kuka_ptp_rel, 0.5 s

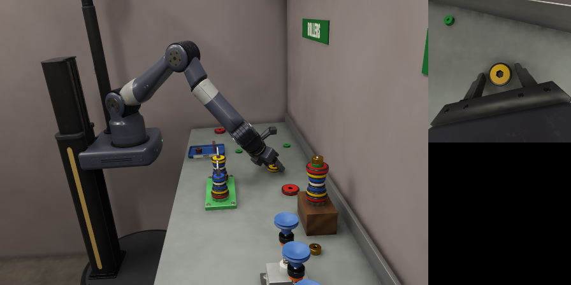R joints 28 66 70 59 44 69, 643 -160 18, 50 41 -76, 63 -78 0, 68. Torso joints 520. Base. Camera 487 -1329 580, -5 93 -36, 100 2 -9

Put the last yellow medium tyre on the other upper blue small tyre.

PTP_REL {A1 0.07, A2 0.15, A3 0.22, A4 0.89, A5 -0.11, A6 -1.03}
GRIP(42.5)
